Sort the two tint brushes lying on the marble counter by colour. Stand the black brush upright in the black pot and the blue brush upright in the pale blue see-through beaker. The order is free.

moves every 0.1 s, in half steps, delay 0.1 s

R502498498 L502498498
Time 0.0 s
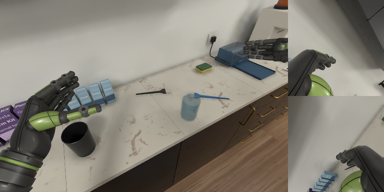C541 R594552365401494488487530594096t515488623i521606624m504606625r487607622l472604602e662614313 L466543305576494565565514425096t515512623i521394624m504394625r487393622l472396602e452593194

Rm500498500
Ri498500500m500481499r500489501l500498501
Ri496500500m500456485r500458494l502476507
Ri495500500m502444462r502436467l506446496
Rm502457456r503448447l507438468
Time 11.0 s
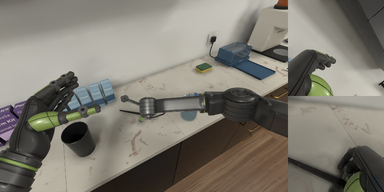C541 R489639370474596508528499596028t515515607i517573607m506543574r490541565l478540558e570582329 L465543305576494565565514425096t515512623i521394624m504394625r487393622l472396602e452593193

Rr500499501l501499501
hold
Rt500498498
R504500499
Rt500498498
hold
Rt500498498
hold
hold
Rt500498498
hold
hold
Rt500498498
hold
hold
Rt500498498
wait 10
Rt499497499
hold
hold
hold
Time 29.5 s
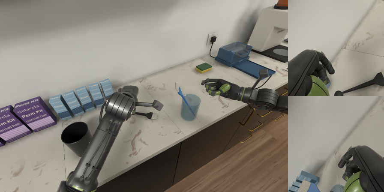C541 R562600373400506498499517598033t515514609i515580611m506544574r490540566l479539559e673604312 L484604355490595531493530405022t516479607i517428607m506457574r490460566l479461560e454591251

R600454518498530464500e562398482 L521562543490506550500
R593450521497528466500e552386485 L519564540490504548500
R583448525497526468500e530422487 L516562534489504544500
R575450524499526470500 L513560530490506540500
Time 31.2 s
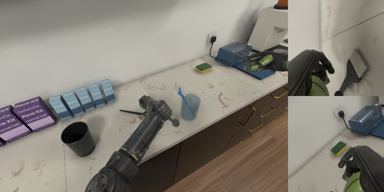C541 R600581385420550533544510589033t515514609i515580611m506544574r490540566l479539559e688577306 L489633370437575520474504404022t516479607i517427607m506457574r490460566l479461560e472596272

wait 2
Lt500497500i500502501
L500500498t501495500i501505501
L500504500t500499500i500501500
L500508502t501492498i501507497m500500498r500500499l500500499
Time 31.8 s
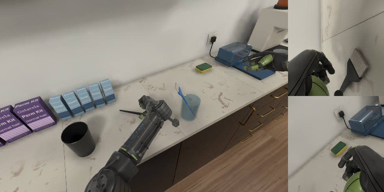C541 R600581385420550533544510589033t515514609i515580611m506544574r490540566l479539559e688577306 L488633370437575520474504404019t517477607i517429608m506457574r490460566l479461560e472596271

L500510502t500500499i500504499m500500499r499500500l501500500
L500508502t501493498i502510497m500500498r500500498l500500498
L500508500502500500500t500502501i500500501m500500501r500500501l500500501
L500508498i499497501
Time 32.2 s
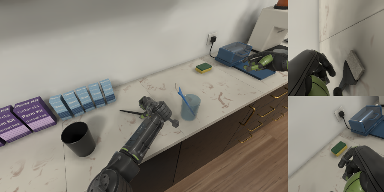C541 R600581385420550533544510589033t515514609i515580611m506544574r490540566l479539559e688577306 L489635371437575520474504404012t517473605i518435606m506457573r490460565l479461559e473597272

L499510496r500500501l500500501
L499510496
L500508498
L500508498
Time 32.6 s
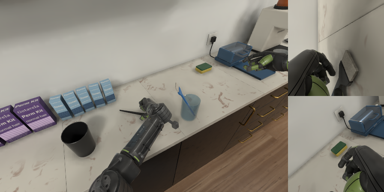C541 R600581385420550533544510589033t515514609i515580611m506544574r490540566l479539559e688577306 L489638371437575521474505404015t517474607i517432607m506457574r490460566l478461560e474598271

L499498496
hold
L498496498
Lt501500500
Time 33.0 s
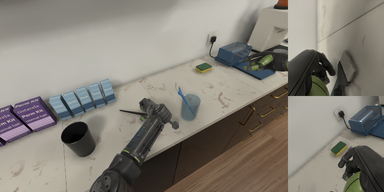C541 R600581385420550533544510589033t515514609i515580611m506544574r490540566l479539559e688577306 L489638371437575521474505404015t517474606i517432607m506457574r490460566l478461560e474599271

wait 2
L500498498t501495500i501505500
hold
L500500498
Lt500498500i500505500
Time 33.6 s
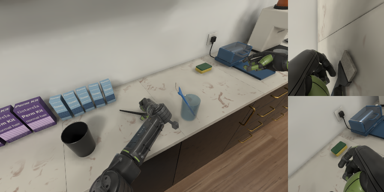C541 R600581385420550533544510589033t515514609i515580611m506544574r490540566l479539559e688577306 L489638371437575521474505404010t517471606i518436608m506457574r490460566l478461560e474599271

Li500505500
Lt500498500
Lt501497500i501505500
Lt501496500i501505500
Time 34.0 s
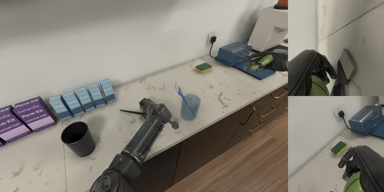C541 R600581385420550533544510589033t515514609i515580611m506544574r490540566l479539559e688577306 L489638371437575521474505404005t517469606i518441608m506457574r490460566l478461560e474599271

Lt501496500
Lt500496500i500505500
Lt500500499i500502499
Lt501497498i501504497m500500498r500499498l501500498
Lt501495497i501506496m500500497r500500497
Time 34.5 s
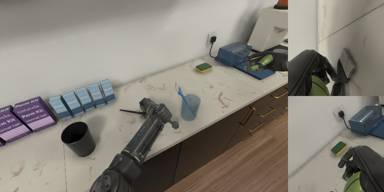C541 R600581385420550533544510589033t515514609i515580611m506544574r490540566l479539559e688577306 L489638371437575521474505404001t517466606i519444608m506457574r490460566l478461560e474599272

Li501505497m500500497r500500497l501500497
L499498496m500500497r500500497
L500496498t501495497m500500497r500500497l501500497
L500492498m500500497r500500497
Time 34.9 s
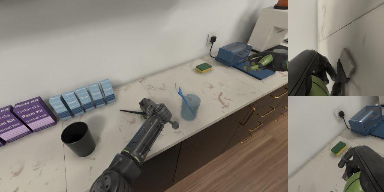C541 R600581385420550533544510589033t515514609i515580611m506544574r490540566l479539559e688577306 L489638371437575521474505404000t517465606i519444608m506457570r490460562l479461556e474599271

L500484498t501498498i501503498m500500497r500500497l500500498
L497472496t500499499i500502499m500500497r500500497l500500498
L497454496r500499498l500499498
L493434493503496491500m500499498l500499499
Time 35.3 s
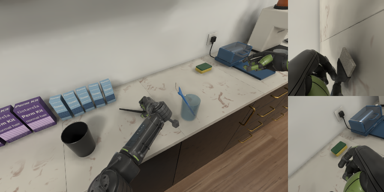C541 R600581385420550533544510589033t515514609i515580611m506544574r490540566l479539559e688577306 L489634371437575521474505404000t518465606i519444608m506457566r490460559l479461554e473597272

L486410488510486474500m500499500r499498500l500499500
L477396483514476459500
L470394479515474453500e469470485
L463396474515474453500
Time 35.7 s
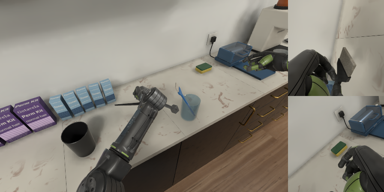C541 R600581385420550533544510589033t515514609i515580611m506544574r490540566l479539559e688577306 L486614369453586520488516402000t518465606i519444608m506456566r490458559l479459553e469593270

L454400467515474455500
L450406464515474455500
L443412459515474453500
L438416455515474453500
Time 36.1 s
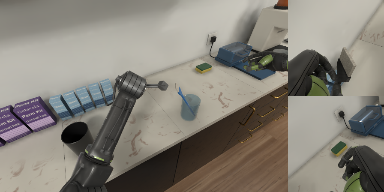C541 R600581385420550533544510589033t515514609i515580611m506544574r490540566l479539559e688577306 L477594362481595524515527405001t518465606i519444608m506456566r490458559l479459553e462588265

L431424450515476453500
L429432447515476455500t500498499i501504498
L424440443515474455500e470492450
L420448442513474455500
